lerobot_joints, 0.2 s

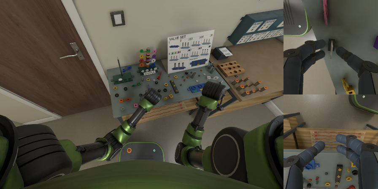R joints 21 -2 137 -29 -102 -147, 384 -392 915, 0 0 -100, -37 93 0, 20, tips 0 -19 145, 12 18 147, -12 18 147. L joints -43 7 106 -24 -81 -144, 452 -70 814, 0 -1 -100, 100 -8 0, 19, tips 0 19 145, 12 -18 146, -12 -18 147. Torso joints 562. Base. Head 0 60. Camera 99 -1 1551, 50 0 -87, 0 -100 0
{"right_j1.pos": 20.8, "right_j2.pos": -2.4, "right_j3.pos": 136.5, "right_j4.pos": -29.0, "right_j5.pos": -102.5, "right_j6.pos": -147.2, "right_grip.pos": 16, "right_thumb_x.pos": 0.0, "right_thumb_y.pos": -19.4, "right_thumb_z.pos": 145.3, "right_index_x.pos": 11.5, "right_index_y.pos": 17.7, "right_index_z.pos": 146.7, "right_middle_x.pos": -11.5, "right_middle_y.pos": 17.7, "right_middle_z.pos": 146.7, "left_j1.pos": -43.3, "left_j2.pos": 7.0, "left_j3.pos": 106.4, "left_j4.pos": -23.9, "left_j5.pos": -80.9, "left_j6.pos": -144.1, "left_grip.pos": 15, "left_thumb_x.pos": 0.0, "left_thumb_y.pos": 18.6, "left_thumb_z.pos": 145.1, "left_index_x.pos": 11.5, "left_index_y.pos": -17.5, "left_index_z.pos": 146.5, "left_middle_x.pos": -11.5, "left_middle_y.pos": -17.6, "left_middle_z.pos": 146.5, "t1.pos": 561.7, "forward.pos": 0.0, "left.pos": 0.0, "turn_left.pos": 0.0, "pan.pos": -0.1, "tilt.pos": 60.0}

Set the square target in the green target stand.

{"right_j1.pos": 20.8, "right_j2.pos": -2.4, "right_j3.pos": 136.5, "right_j4.pos": -29.0, "right_j5.pos": -102.5, "right_j6.pos": -147.2, "right_grip.pos": 16, "right_thumb_x.pos": 0.0, "right_thumb_y.pos": -19.4, "right_thumb_z.pos": 145.7, "right_index_x.pos": 11.5, "right_index_y.pos": 18.2, "right_index_z.pos": 147.0, "right_middle_x.pos": -11.5, "right_middle_y.pos": 18.2, "right_middle_z.pos": 147.0, "left_j1.pos": -43.2, "left_j2.pos": 7.0, "left_j3.pos": 106.5, "left_j4.pos": -23.9, "left_j5.pos": -80.8, "left_j6.pos": -144.1, "left_grip.pos": 10, "left_thumb_x.pos": 0.0, "left_thumb_y.pos": 15.1, "left_thumb_z.pos": 145.1, "left_index_x.pos": 11.5, "left_index_y.pos": -13.0, "left_index_z.pos": 146.5, "left_middle_x.pos": -11.5, "left_middle_y.pos": -13.1, "left_middle_z.pos": 146.5, "t1.pos": 561.7, "forward.pos": 0.1, "left.pos": 0.1, "turn_left.pos": 0.0, "pan.pos": -0.1, "tilt.pos": 60.0}
